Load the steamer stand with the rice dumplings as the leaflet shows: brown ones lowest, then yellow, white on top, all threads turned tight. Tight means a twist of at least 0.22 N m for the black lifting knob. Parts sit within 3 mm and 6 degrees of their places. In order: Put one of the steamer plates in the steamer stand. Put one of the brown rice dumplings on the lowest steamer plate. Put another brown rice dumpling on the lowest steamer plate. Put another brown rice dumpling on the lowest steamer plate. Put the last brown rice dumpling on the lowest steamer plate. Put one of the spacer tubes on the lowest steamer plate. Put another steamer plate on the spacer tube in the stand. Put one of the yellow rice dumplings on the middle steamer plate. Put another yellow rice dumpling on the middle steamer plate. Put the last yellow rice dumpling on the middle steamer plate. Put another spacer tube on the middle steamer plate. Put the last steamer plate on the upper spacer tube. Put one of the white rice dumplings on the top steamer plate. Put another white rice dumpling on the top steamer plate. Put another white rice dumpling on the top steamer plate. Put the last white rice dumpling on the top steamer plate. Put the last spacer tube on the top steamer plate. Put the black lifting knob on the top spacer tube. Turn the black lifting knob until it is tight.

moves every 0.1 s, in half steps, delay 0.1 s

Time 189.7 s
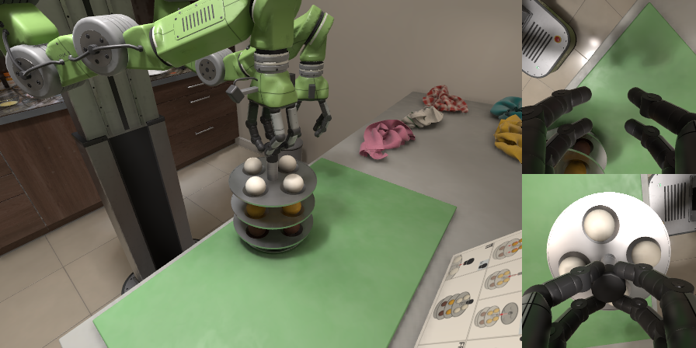C533 R503565378499600500446500584007t520489644i518512645m482511644r482489645e429517393 L529581432500600500600500496035t519526647i518475646m482475647r482525647e464543466

R496498500502618499500e502500499
R496498500502618499500e504498498
R496498500500616500500e504502498
R496498500500616500500m500471483r500530483e502500499
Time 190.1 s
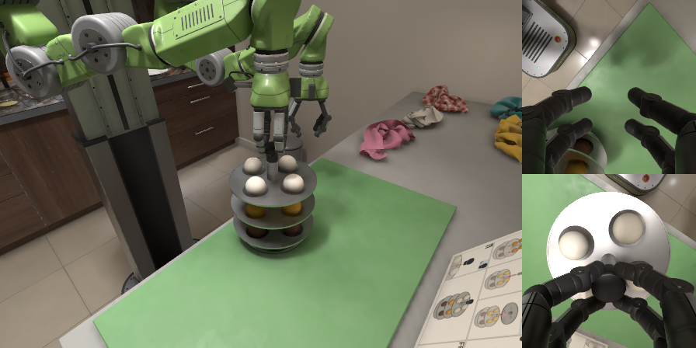C533 R503565378500600500528500596007t520489644i518512645m482511645r482489645e428517393 L529581432500600500600500496035t519526647i518475646m482475647r482525647e464543466

R496498500500618500500e502498499
R494498502500618500500e502502499
R494498502500618500500e502502499
R494498502499616498500e500498500
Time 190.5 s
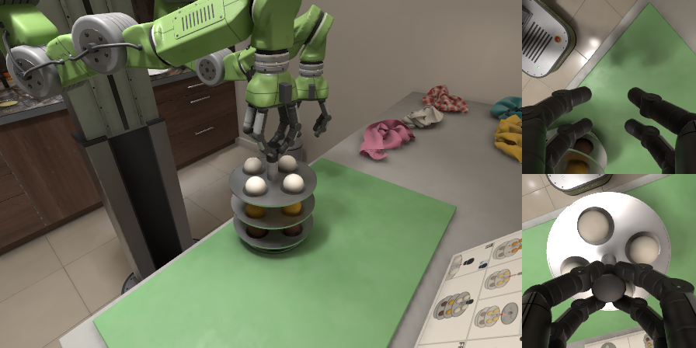C533 R503565378499600500591501542007t520489644i518512645m482511645r482489645e429517393 L529581432500600500600500496035t519526647i518475646m482475647r482525647e464543466

R494498502499618498500t499518491i500470483e500500500
R496498502500618500500e504502498
R496498502502616499500e504500498
R496498502499618498500e502500499
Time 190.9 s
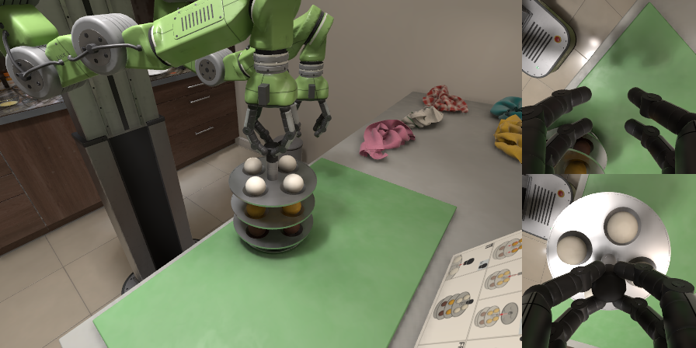C533 R503565378500600500591500459007t520489644i518512645m482511645r482489645e429517393 L529581432500600500600500496035t519526647i518475646m482475647r482525647e464543466

R496500502499618498500e502502499
R496500502500616500500t498517491i500471484m500472484r500529484e502500499
R496498502502618499500e502498499
R496500502500618500500e502498499
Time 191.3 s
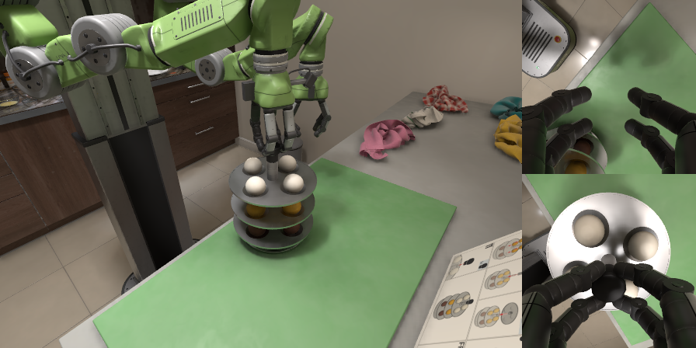C533 R503565378500600500529500404007t520489644i518512645m482511645r482489645e428517393 L528581432500600500600500496035t519526647i518475646m482475647r482525647e464543466

R496500502500618500500e502498499
R498500501500592500500
R498500501500546500500
hold
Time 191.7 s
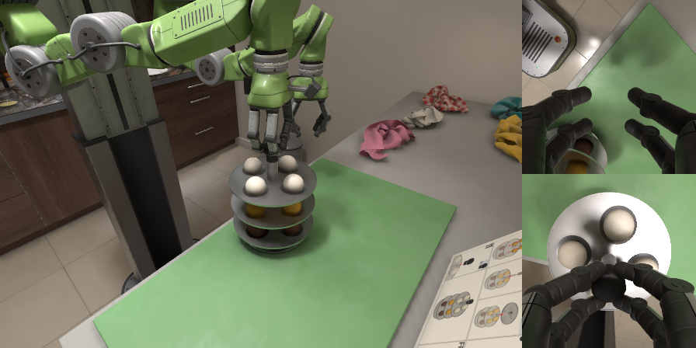C533 R503565378500600500452500412007t520489644i518512645m482511645r482489645e428516393 L528581432500600500600500496035t519526647i518475646m482475647r482525647e464543466

hold
R498498501i500472484m500473484r500528484
R498496501t499510495i500480490m500482490r500519490
Rt499497500i500497498m500499498r500502498
Rt499488502i500509501m500511501r500489501
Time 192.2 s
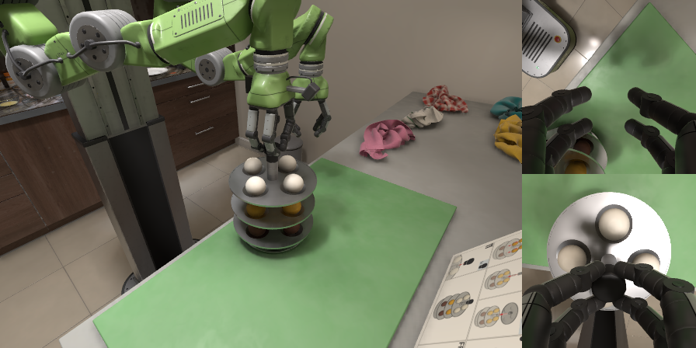C533 R503565378499600500447500415008t520489644i518513645m482511645r482489645e428516393 L529581432500600500600500496035t519526647i518475646m482475647r482525647e464543466

Rt499487502i500511502m500513502r500488502
R496496502499492498500t498488502i500512502m500514502r500487502
R496498500500452500500t499496501i500506501m500507501r500494501
R496498500500410500500i500501500m500501500r500499500
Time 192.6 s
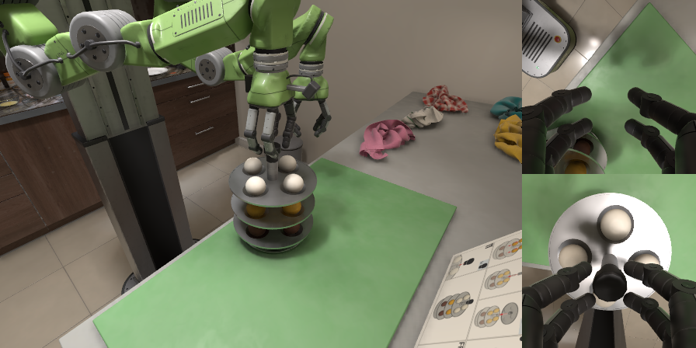C533 R503565378500600500452500412033t518475646i518524647m482524646r482476647e428516393 L529581432500600500600500496035t519526647i518475646m482475647r482525647e464543466

R497498499500388500500t500502500e507526497 Le502498499
R496500500500382500500
R496500500500382500500
R498498501500384500500
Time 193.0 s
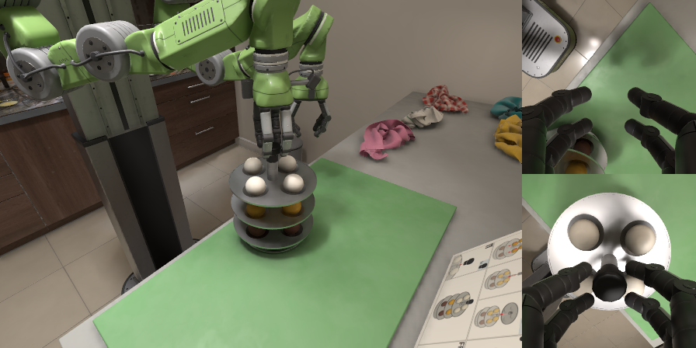C533 R503565378500600500531500405032t518476647i518524647m482524646r482476647e429520393 L529581432500600500600500496035t519526647i518475646m482475647r482525647e464543466

R498500501500384500500
R496498500500382500500e502504499
R496498500500382500500
R496498500500384500500e502498499
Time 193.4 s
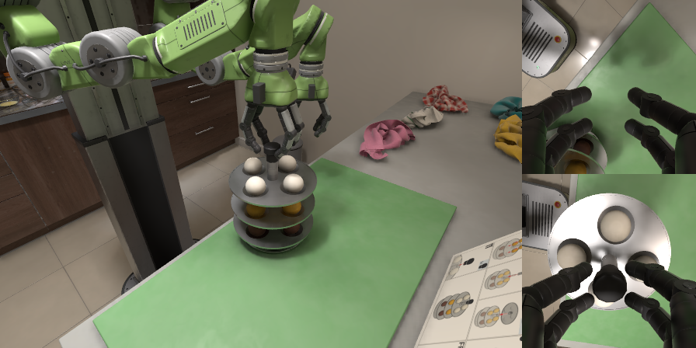C533 R503565378500600500592500461031t518477647i518524647m482524646r482476647e430523393 L529581432500600500600500496035t519526647i518475646m482475647r482525647e464543466

R497500499500384500500
R497500499500382500500e504500498
R497500499500382500500e504498498
R496498500500384500500e504498498
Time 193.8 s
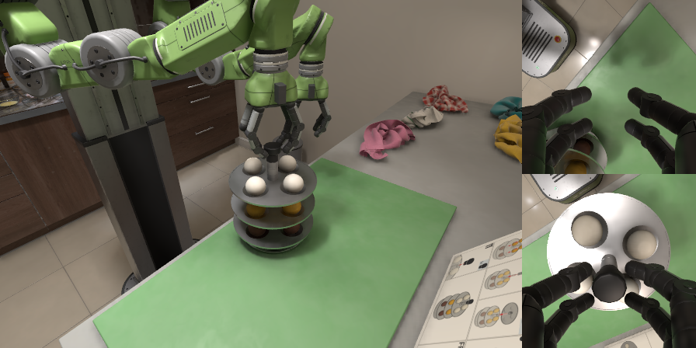C533 R503565378500600500590500544031t518477647i518524647m482524646r482476647e430524393 L529581432500600500600500496035t519526647i518475646m482475647r482525647e464543466

R496498502500382500500e504500498
R496498502500382500500e504500498
R496498500500382500500e504500498
R496498500500382500500e502498499
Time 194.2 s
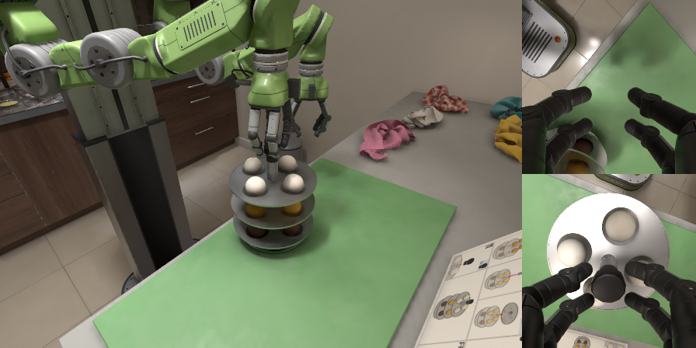C533 R503565378500600500526500597031t518477647i518524647m482524646r482476647e430523393 L529581432500600500600500496035t519526647i518475646m482475647r482525647e464543466

R497498499499384498500e502500499
R498498501499384498500e502500499
R496500500500382500500e504502498
R496498500500382500500e504500498
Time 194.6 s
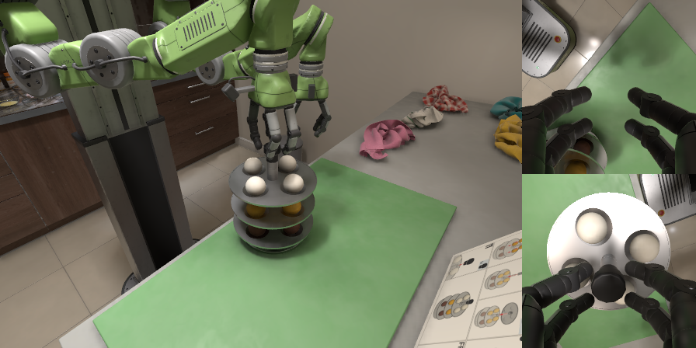C533 R503565378500600500444500583031t518477647i518524647m482524646r482476647e430523393 L529581432500600500600500496035t519526647i518475646m482475647r482525647e464543466

R496498500500382500500e502500499
R498498501499382498500e502502499
R496498502499382498500e502502499
R496498500500384500500t500503500i500497500m500498500r500503500
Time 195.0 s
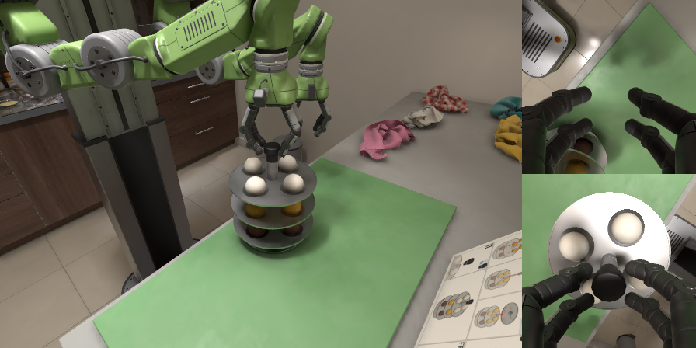C533 R503565378500600500401500511031t518477647i518524647m482524646r482476647e430524393 L529581432500600500600500496035t519526647i518475646m482475647r482525647e464543466

R496498500500384500500t500508500i500492500m500492500r500508500
R497500499500390500500t500506500i500495500m500494500r500505500
R497500499500430500500t500508497i500488496m500488496r500512496
R496498500499474498500t500517492i500474488m500475489r500526488
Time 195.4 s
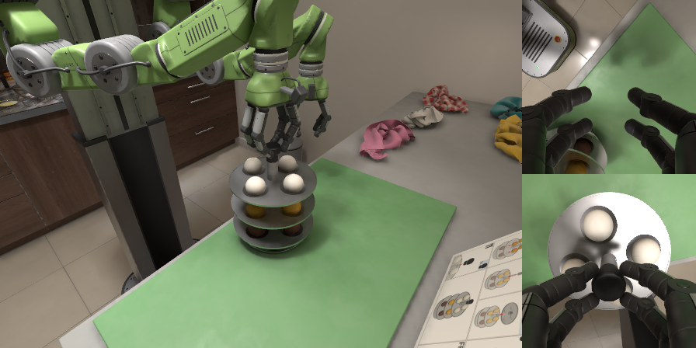C533 R503565378499600500423500437019t518483647i518518647m482518646r482482646e431526393 L529581432500600500600500496035t519526647i518475646m482475647r482525647e464543466

R496498502t500526486i500463478m500464479r500537478
R496498502t500520490i500473485m500474486r500528485
R496498502t499516492i500475487m500476488r500526487
R496500502500500500500t499518491i500471484m500472485r500529484
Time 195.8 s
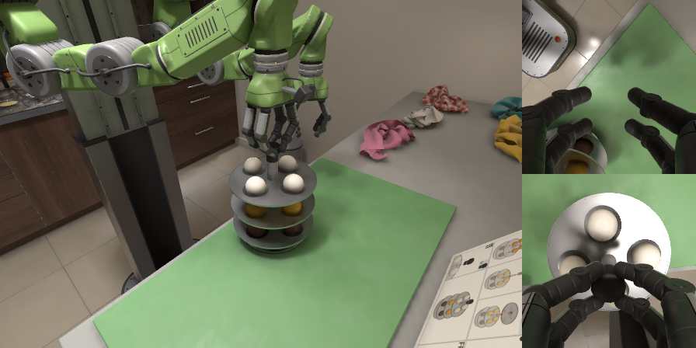C533 R503565378500600500426500433008t519489644i518513644m482513644r482487645e431527393 L529581432500600500600500496035t519526647i518475646m482475647r482525647e464543466

Rt499518490i500471483m500471484r500530483
Rt499519490i500470482r500531482
Rt499521488i500467479m500467480r500534479
Rt499522487i500465477m500466478r500535477
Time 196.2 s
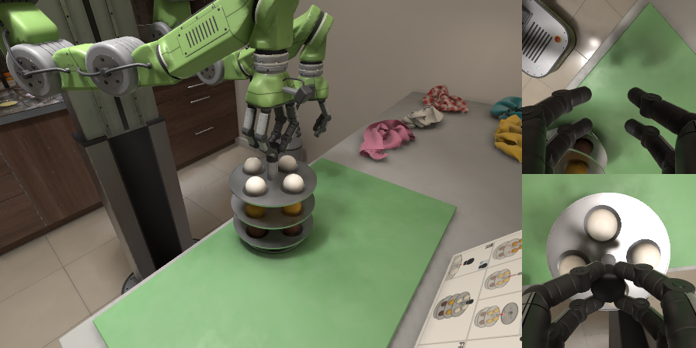C533 R503565378499600500426499433007t520489644i518512644m482512644r482487645e431527393 L529581432500600500600500496035t519526647i518475646m482475647r482525647e464543466

R496500502499508498500
R498498501501548497500m500466479
R498498501501592497500
R498498501499614498500
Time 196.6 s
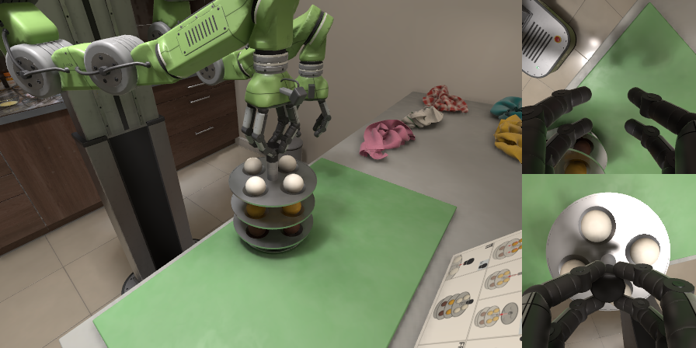C533 R503565378499600500413500451006t520490643i518512644m482512644r482488644e431526393 L528581432500600500600500496035t519526647i518475646m482475647r482525647e464543466

R498498501499618498500
R498498501499618498500
R498498501499618498500
R497498499499618498500
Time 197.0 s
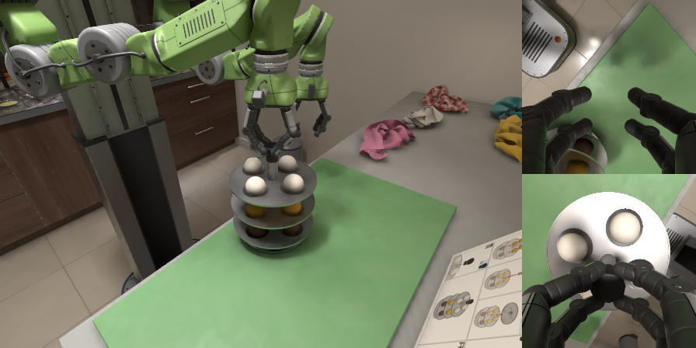C533 R503565378499600500406499535006t520490643i518512644m482512644r482487644e430521393 L529581432500600500600500496035t519526647i518475646m482475647r482525647e464543466

R497498499499618498500
R497498499497618499500e498492501
R497498499498618501500e500502500
R497498499500618500500e502502499
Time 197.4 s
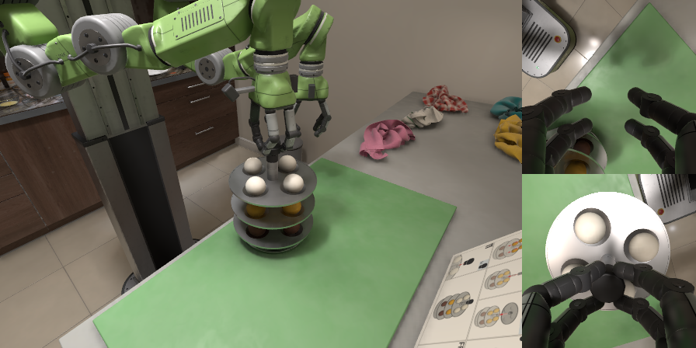C533 R503566378500600500465500594006t520490643i518512644m482512644r482487644e428517393 L529581432500600500600500496035t519526647i518475646m482475647r482525647e464543466

R495498498500618500500e500502500
R495498498498616501500e500502500
R496498500498618501500e503498501
R494498500498618501500e503498501
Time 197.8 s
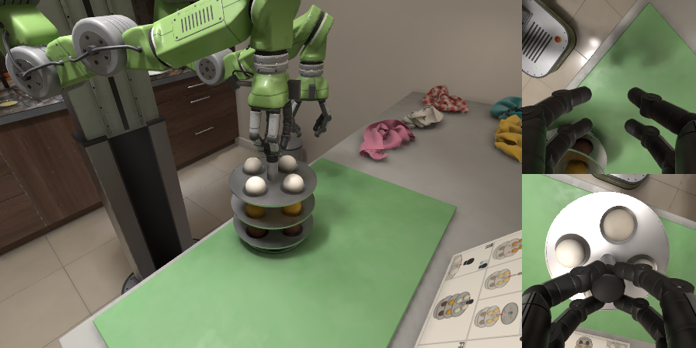C533 R503566378500600501548499588006t520490643i518512644m482512644r482487644e428518393 L529581432500600500600500496035t519526647i518475646m482475647r482525647e464543466

R494498500500618500500e504500500
R494498500501616502500e504498498
R494498500501618502500e506496498
R494498500501618502500e506498500
